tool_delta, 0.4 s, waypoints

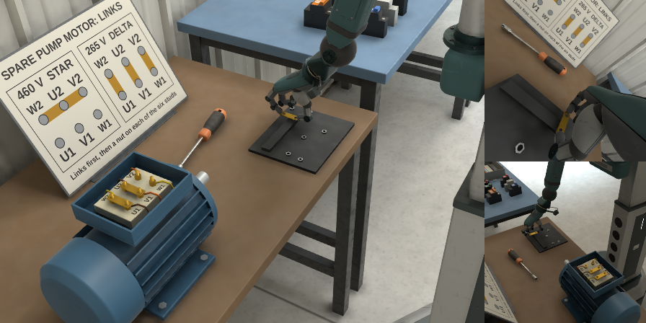R 58 848 1174, 1 100 0, -81 0 59, 26, tips 16 18 107, 17 75 108, 6 44 67. Base. Camera 868, -4 64 77, 100 6 0

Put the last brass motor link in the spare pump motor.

R503500431500500499485t500505499i500496499m500500498 B500500500
